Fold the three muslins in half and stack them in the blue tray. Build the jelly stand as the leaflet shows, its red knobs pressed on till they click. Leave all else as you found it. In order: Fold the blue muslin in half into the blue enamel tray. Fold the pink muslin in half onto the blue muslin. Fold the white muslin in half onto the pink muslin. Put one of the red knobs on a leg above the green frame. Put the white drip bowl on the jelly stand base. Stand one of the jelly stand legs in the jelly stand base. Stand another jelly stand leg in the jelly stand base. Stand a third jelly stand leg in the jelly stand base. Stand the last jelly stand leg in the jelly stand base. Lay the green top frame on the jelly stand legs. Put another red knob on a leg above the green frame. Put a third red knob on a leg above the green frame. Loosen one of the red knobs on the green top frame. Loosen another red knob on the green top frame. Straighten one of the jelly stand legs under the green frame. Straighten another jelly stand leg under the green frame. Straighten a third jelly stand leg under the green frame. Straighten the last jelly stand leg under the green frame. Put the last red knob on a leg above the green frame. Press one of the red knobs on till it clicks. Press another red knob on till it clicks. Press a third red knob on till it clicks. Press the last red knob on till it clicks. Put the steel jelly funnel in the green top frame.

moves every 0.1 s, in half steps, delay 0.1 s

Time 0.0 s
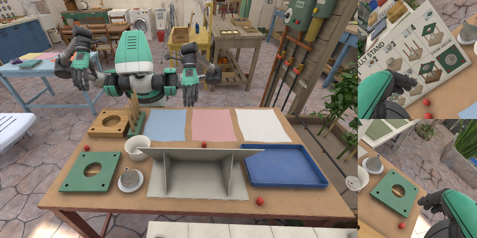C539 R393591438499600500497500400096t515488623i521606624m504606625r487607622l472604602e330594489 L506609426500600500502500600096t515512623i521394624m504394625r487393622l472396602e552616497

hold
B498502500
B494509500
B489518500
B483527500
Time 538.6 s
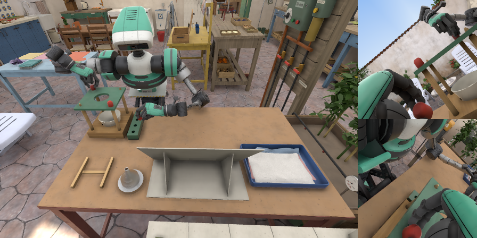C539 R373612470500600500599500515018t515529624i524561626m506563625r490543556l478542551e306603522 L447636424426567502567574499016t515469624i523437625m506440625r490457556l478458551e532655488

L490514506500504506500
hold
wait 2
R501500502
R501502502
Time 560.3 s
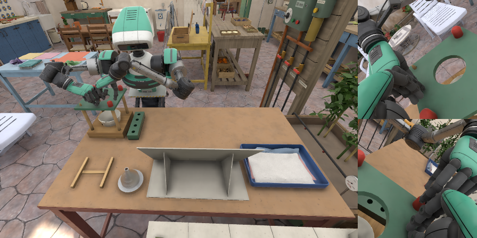C539 R394615429522597502597478495000t515541624i523550625m505548625r490542561l478540555e315597492 L411608430488599499599512495041t515482625i524424626m510428625r490460566l478461559e504612452

Lm495494501
Lm494493501
R508496514493492503500
R505496513 Lm493493501
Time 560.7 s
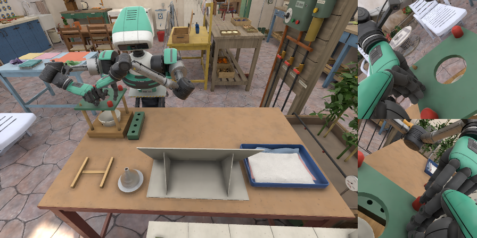C539 R394615429523597502597478495000t515541624i523550625m505548624r490542561l478540555e315597492 L411608430487599499599513495041t515482625i524424626m510427625r490460566l478461559e504612452

R499496513492492501500 Lm492493501
R494496513491494499500
R494498513 Lm492494500
R494498507494496500500 Lm494495500
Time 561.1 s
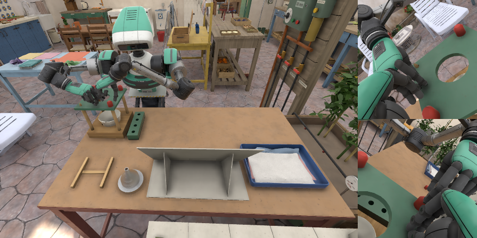C539 R393615431524597501597476497000t515541624i523550625m506549625r490542561l478540555e313598494 L411608428488599499599512497044t515482625i524424626m503422626r490460566l478461559e504612452

R494500500
R496500500 Lm502503500
Lm505504500
hold
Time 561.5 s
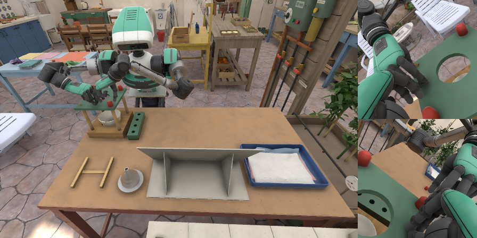C539 R392615431524597500597476498000t515541624i523550625m506550625r490542561l478540555e313598495 L411608428489599500599511498044t515482625i524424626m502422626r490460566l478461559e503611452

Lm503502500
Lt500497500i500503500m502503500
L500500500500498500500t501494499m501503499
L500500500500494500500t502478495i499511498m500510497r500500498l501500499
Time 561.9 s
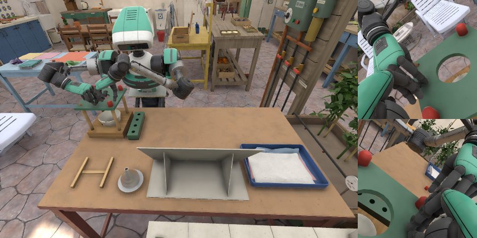C539 R392615431524597500597476498000t515541624i523550625m506550625r490542561l478540555e313598495 L411608428489599500599511499040t515481625i524426626m506425626r490460566l478461559e503611452

L499502503500490500500t500496499i500503499m500503499r499500500l501500500
L499502503502486499500t499505501i500498500m500499501r500500501l500500501
R500500500499500503500 L499504503501482497500r500500501
L498508501499480498500t500506501e513492501
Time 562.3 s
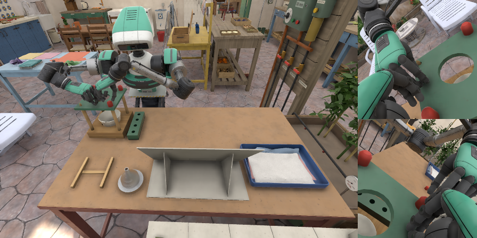C539 R392615431524597500597476498000t515541624i523550625m506550625r490542561l478540555e313598495 L411609428489599500599511507031t515475624i524429625m506429625r490460566l479461559e504611452

L497512503499478498500
L498514501499478498500
R501500502501500502500 L497518503500482500500
R501502502 L499524503500484500500
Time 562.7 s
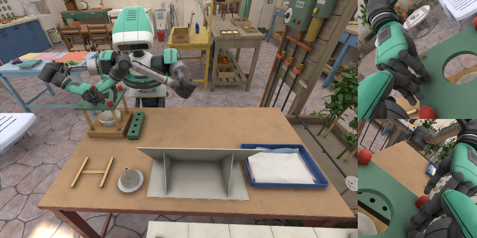C539 R392615431523597500597477498000t515541624i523550625m506550625r490542561l478540555e313598494 L410612429491600498597509523036t515478624i524427625m506428625r490460566l478461560e507611453

R501504502500500504500 L500526500500488500500
R502502499 L500524500500492500500
L498514501500496500500
hold
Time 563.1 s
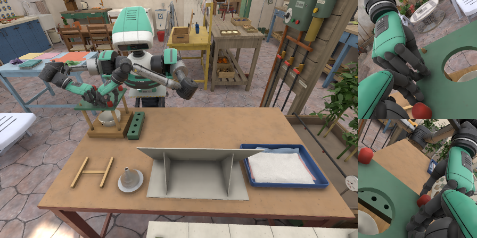C539 R392615431521598500598479498000t515541624i523550625m506549625r490542561l478540555e314598494 L410616429490600497595510529035t515478624i523428625m506428625r490460566l478461560e509613453

R500500500
hold
L498506501t501501501
hold
R500502500 L498504501
R502504499 L498504501i501499501
R501508497 L500500500
R501510497t502521491i497489495m499491494 Li501499500
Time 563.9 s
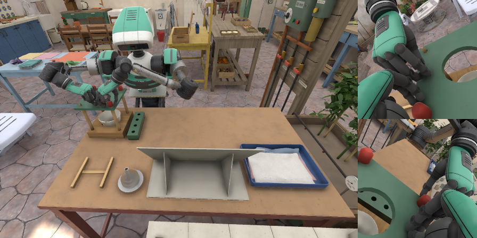C539 R392616431521598499598479498000t515541624i523550625m506549625r490542561l478540555e314598494 L410616429491600497595509529035t514478625i524428626m506428625r490460566l478461560e509612453

R499512498t505538478i494480490m498482488r500500499l500500499 L500498500500500500500t502501500i500499500
Rt508545468i493475485m498477484r500501498l500501498
Rt507539472i493477487m499481487r500501497l501501498 Li499500500
Rt508539470i492477486m498479485l501501498 Lt499500500
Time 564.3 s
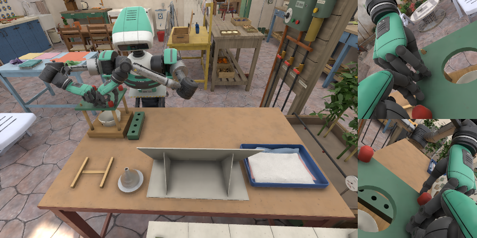C539 R392616430521598499598479498000t515549621i524548625m506547623r490542559l478540554e313598494 L410615429491600497595509529037t516479625i524427626m506428625r490460566l478461560e508612453

Rr500501497l500501498 Lt499499500
Rt506531479i494482490m498484489
Rt505529482i494484491m499485490r499500499
Rt505528483m499486491
Rt505529482m499485490r500500501 L501498497
Rt505527484i494485493m499486492r500501498l500501498
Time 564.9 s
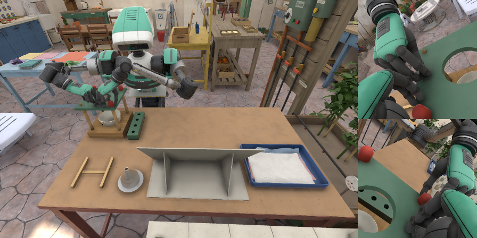C539 R392616430521598499598479498000t515549621i524548624m505547623r490543557l478542552e313598494 L410615429491600497595509529036t515479625i523427626m506428625r490460566l478461560e509612453

Rt503523486i495488494m499489493
Rt501516491i497492497m499492496
Rt500512493i497494498m498494497r500501498l500501498
Rt499503498i498499500m500499500r500501498
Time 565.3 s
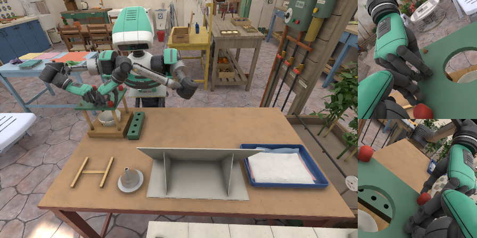C539 R392616430521598499598479498000t515552620i525547624m503545622r490544555l478543550e313598494 L410615428491600497595509529036t515479625i523427626m506428625r490460566l478461560e509612453

Rt499491503i500503501m502505503
Rt498491503r500500501l501499502
Rt498492502i501502500r500499504l501498504
R502508499t497492502i501502501r500498505l501498504 L500500500
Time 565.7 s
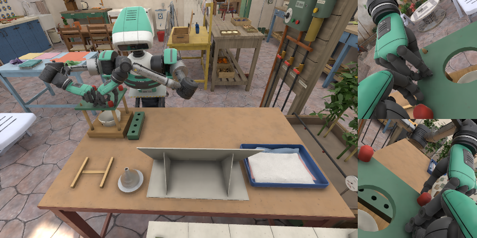C539 R392616430521598499598479498000t516550620i525548625m505545623r490544554l478543549e313598494 L410615428491600497595509529036t515479625i523427626m506428625r490460566l478461560e508612453

R500510500m500505503r500498504l501498504
R500514500t496492501i502503501m499505503r500499503
R499518498
R499520498t495492501i502504501
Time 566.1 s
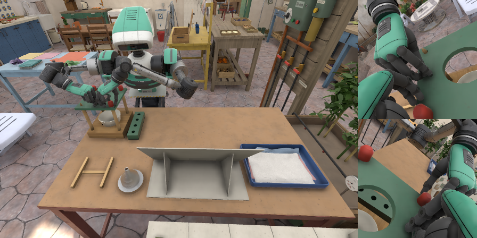C539 R392616430521598499598479498000t516549619i526548625m505545623r490541560l479540554e313598494 L410615429491600497595509529036t515479625i523427626m506428625r490460566l478461560e508612453

R499522498m499506503
hold
R499522498t495492502i503505502
hold
Rt495492502i503506502
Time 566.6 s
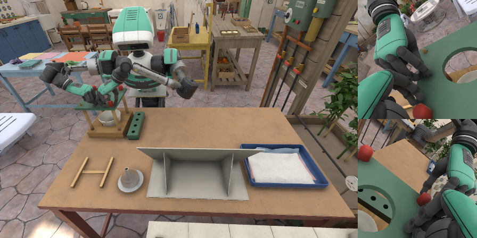C539 R392616430522598499598478498000t515548618i526547625m504544622r490541560l479540554e313598494 L410615429491600497595509529036t515479625i523427626m506428625r490460566l478461560e509612453

Rm499506504l500500501
hold
R499526498
R499528498m499507504
R499532498t495493502
R499534496
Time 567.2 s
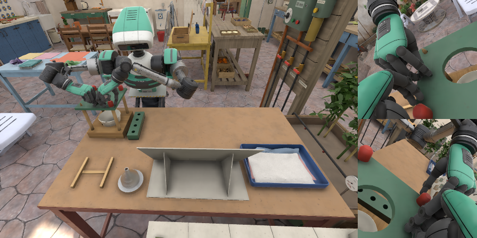C539 R392616430522598499597478498000t515548618i526548625m504544623r490541560l478540555e313598494 L410615429491600497595509529036t515479625i523427626m506428625r490460566l478461560e509612453

hold
R499536496
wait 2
Lt500495500i500506500m500505500
L498502494
Lt500495500i500506500m500505500
Lt500495500i500506500m500505500
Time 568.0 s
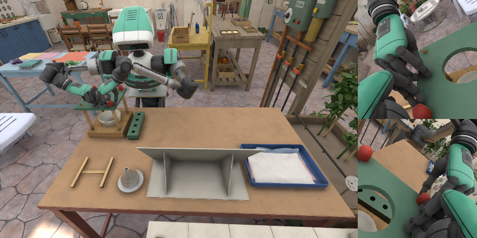C539 R392616430522597499597478498000t515548618i526548625m504544623r490541560l478540555e313598494 L410615429491600497595509529027t515475625i523432626m506432625r490460566l478461560e508612453

Lt499500500i500506500m500505500
Li500506500m500505500
Li500507500m500505500
Li500501500m500505500
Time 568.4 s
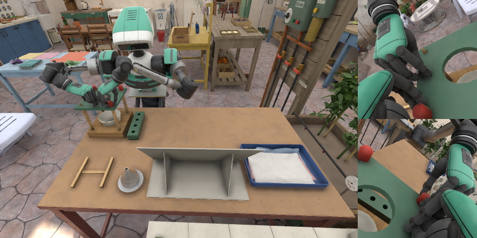C539 R392616430522597499597478498000t515548618i526548625m504544623r490541560l478540555e313598494 L410615429491600497595509529022t515475625i524438626m506437625r490460566l478461560e508612453

Li500500499m500505500
Rm498507505 Lt501490498i499507498m500503499
Lt502476493i498515495m500509495r500500497l501500498
Lt503468488i497519493m499514492
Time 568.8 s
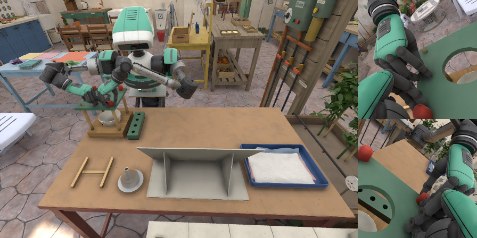C539 R392616430522597499597478498000t515547618i526548625m504544623r490541560l478540555e313598494 L410615429491600497595509529018t515474625i524440626m506441626r490460566l478461560e508612453

Rt495493502m498508505 Lr500500497l501500497
Lt504470489i496519493r500500497
Lr500500497l501500498
Lt505468488i495520492m500514493r500500497l500500498
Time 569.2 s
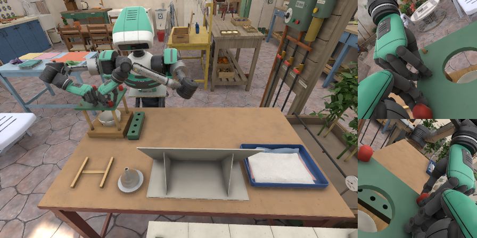C539 R392616430522597498597478498000t515547618i526547625m504544623r490541560l478540555e313598494 L410615429491600497595509529015t514472624i525441626m506442625r490460562l479461557e508612453

Lt505464485i494521491m500516492r500500497l500500498
Lt506461482i494523490m499517491l500500498
Lt506459481i494525489m497518490r500499497l500499498
Lt506459480i497525488l500499498
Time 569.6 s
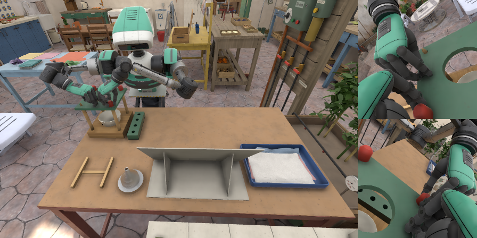C539 R392616430522597498597478498000t515547618i526547625m504544623r490541560l478540555e313598494 L410615429491600497595509529016t514472624i521440626m507442625r490460559l479460554e508612453

Ll500499498
hold
Lt507459480i493523489m495518489r499499499l500499499
L499498496
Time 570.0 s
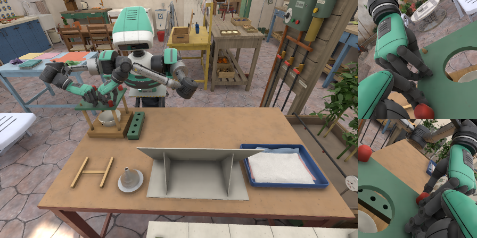C539 R392616430522598498598478498000t515547618i526547625m504544623r490541560l478540555e313598494 L410615429491600497595509530014t513472624i526442626m510442625r490459557l478459552e508612453

L499494496
Rm498509505 Lt509464484m502508496r500498499
L497492497t509461481i493527487m503507497
L497492497i493528487
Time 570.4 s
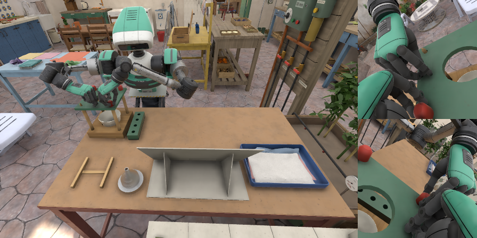C539 R392616430522598499598478498000t515547618i526547625m504544623r490541560l478540555e313598494 L411615429491600497595509530010t513470624i526440626m503449622r490458556l478458551e508612453

Li492529486m500508495
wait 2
L496492500
L496490500
L496488500
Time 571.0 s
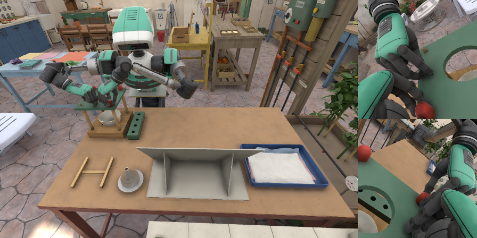C539 R392616430522598499598478498000t515547618i526547625m504544623r490541560l478540555e313598494 L411615428492600497595509530010t515469624i526439627m506448623r490457556l478458551e508612453

hold
Li492530485m500507496
L496488500
hold
hold
L496486500
L496484500
hold
Rm497509506 L496482500
hold
Lt505462481i494526489m499512492
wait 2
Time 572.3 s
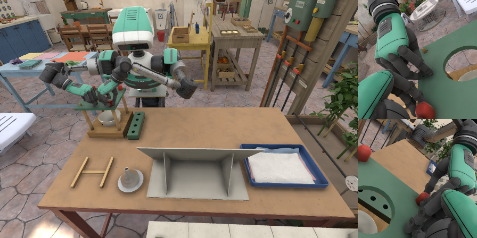C539 R392616430522598499598478498000t515547618i526547625m504543622r490541560l478540555e313598494 L411615428492600498595508529010t513469624i524439627m507448623r490457556l478458551e508612453

hold
Lt510463481i495529487m498510494
Lt506473485i497516492m497513494
Lt505478489i498512495m498511495r500500501
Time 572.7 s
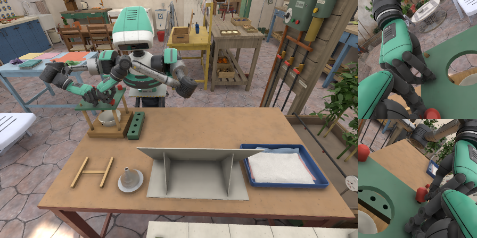C539 R392616430522598498598478499000t514547618i526548625m503544623r490541560l478540555e313598494 L410612429491600497595510529000t515453619i522453622m506449622r490457556l478458551e507611453

L502506495t502497499i500497500m501497500r500502503l500500502
Lt500520505i502481503m501481503r500501505l501503504
L500508494t501530505i502477502m501478503r500502505l501502507
Lt500532505i501477501m500480502r500501504
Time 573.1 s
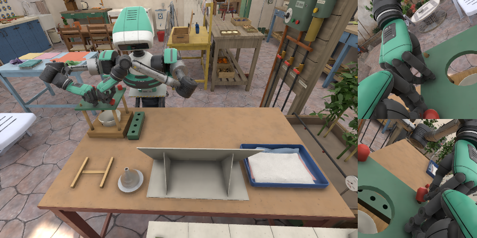C539 R392616430522598498598478499000t514547618i526548625m503544623r490541560l478540555e313598494 L410612429491600497595510529000t515455619i524442625m506439624r490458560l478460554e507611453

Lt501533505i499486500l500500504
Lt501517501r500500502
Lt500502500i500498500r500500502
Lt500495500r500500502
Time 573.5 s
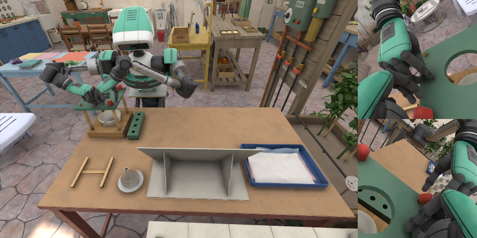C539 R392616430522598498598478498000t514546618i526548625m503544623r490541560l478540555e313598494 L410613429491600497595509529049t515488624i524424625m506424625r490459563l478461559e508611453

Lr500500502
hold
hold
hold
hold
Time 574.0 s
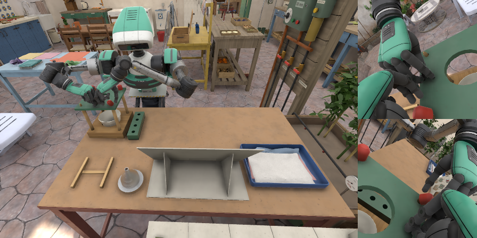C539 R392616430522598498598478498000t514546618i526548625m503544623r490541560l478540555e313598494 L410613429491600497595509529044t515483624i524424625m506424625r490459566l478461559e508611453

L499504492
hold
hold
L498502494
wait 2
R499532496
R499526498
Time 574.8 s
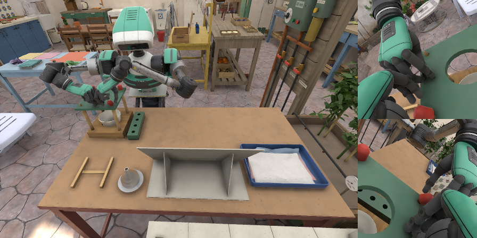C539 R392616430522598498598478498000t514546618i526548625m503544623r490541560l478540555e313598494 L410613428491600497595509529044t515483624i524424625m506424625r490459566l478461559e507611453

R500518500e499496503
R498508501
R499498503t496494501
R499490503i499500500
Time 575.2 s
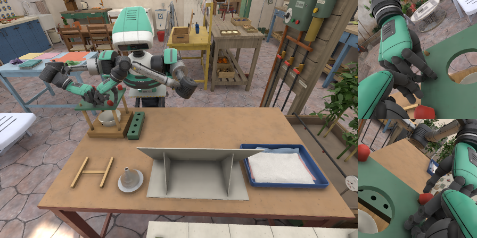C539 R392616430521598499598479498000t514545618i528552626m503545624r490541560l478540555e313597494 L410613428491600497595509529044t515483624i524424625m506424625r490459566l478461559e507611453

R501482502t496496501
R498476501t500507498i497494498m500498497r500500501
R498478501t504526489i494485494m502485490 L500502500
R498486501t502489503i499501500m503502500r500499506l501499505
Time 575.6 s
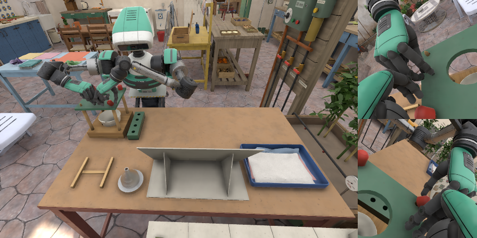C539 R391612431521598499598479498000t512546618i525545624m504551626r490541561l478540555e314596494 L410613428491600497595509529044t515483624i524425625m506424625r490459566l478461559e508611453

R498494501t500490504
hold
R500500500t500495502
Rt501499501i499500500
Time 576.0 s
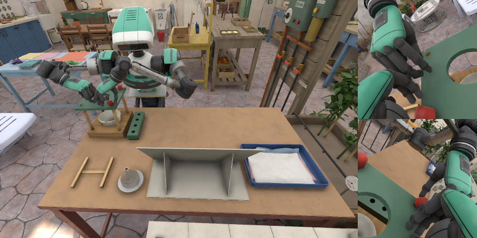C539 R391611431521598499598479498002t513535622i525551626m504552627r490540566l479539560e314596494 L410613427491600497595509529044t515483624i524424625m506424625r490459566l478461559e507611453

Rm501500499
R498496505t501496501i500511500m501512499 Li500499500
R492488512501498502500t501490501i500516500m502522499
R486476525500494504500t501485501i500520500m502527497
R479466536500492506500t501487501i499516500m502525496
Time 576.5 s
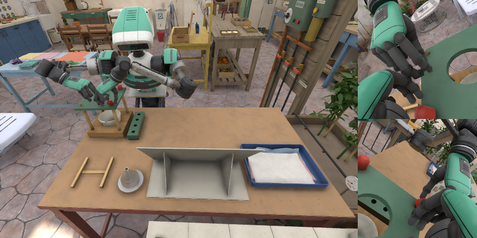C539 R389609433520598500598480500028t514526624i525566626m506571625r490540566l479539560e313596495 L410613427491600497595509529044t515483624i524424625m506424625r490459566l478461559e507611453

R473466547499492509500i499509500m501510499
R469474559500490511500m500498502
R466484569501490508500m499493502
R466492573500490506500m499494501
